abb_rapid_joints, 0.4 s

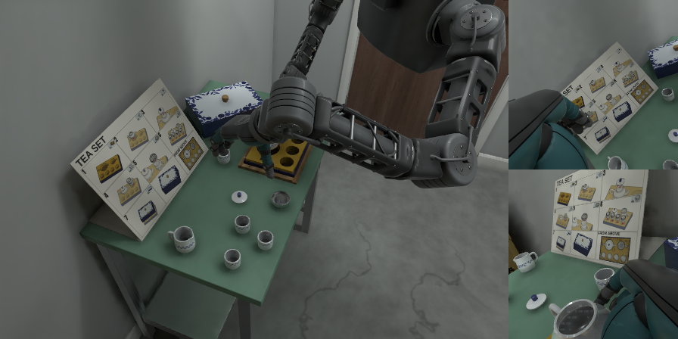R joints -22 44 -33 119 -21 -23 112, 367 -120 80, 24 72 -65, 95 -32 0, 47, tips 15 4 124, 15 88 126, 6 45 63, -10 43 56. L joints 57 40 -26 82 83 -94 -36, 602 275 415, -1 -4 -100, -45 89 -3, 96, tips 15 12 123, 21 -106 124, 4 -106 125, -13 -107 122. Torso joints 474. Base. Camera 810 802 970, -27 -64 -72, -92 40 0
T_ROB_R: MoveAbsJ [-22.0,44.2,-32.6,119.4,-21.4,-23.1,112.0], vmax, fine, tool0;
T_ROB_R: g_MoveTo 46.9;
T_ROB_R: Set_thumb [14.7,4.2,124.4];
T_ROB_R: Set_index [15.0,87.6,125.6];
T_ROB_R: Set_middle [6.1,44.6,62.8];
T_ROB_R: Set_ring [-10.3,42.9,55.9];
T_ROB_L: MoveAbsJ [57.2,40.3,-26.3,82.1,82.6,-93.9,-36.5], vmax, fine, tool0;
T_ROB_L: g_MoveTo 96.0;
T_ROB_L: Set_thumb [15.0,12.0,123.1];
T_ROB_L: Set_index [21.1,-105.6,124.2];
T_ROB_L: Set_middle [4.0,-106.2,125.3];
T_ROB_L: Set_ring [-12.5,-106.9,121.5];
Set_torso [474.3];
Set_base [0.0,0.0,0.0];

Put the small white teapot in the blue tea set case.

T_ROB_R: MoveAbsJ [-24.6,40.4,-30.3,117.5,-24.3,-20.7,113.1], vmax, fine, tool0;
T_ROB_R: g_MoveTo 31.4;
T_ROB_R: Set_thumb [16.1,23.0,123.5];
T_ROB_R: Set_index [16.3,69.3,124.5];
T_ROB_R: Set_middle [6.1,44.7,62.7];
T_ROB_R: Set_ring [-10.3,42.9,55.8];
Set_base [-0.1,-0.2,0.0];
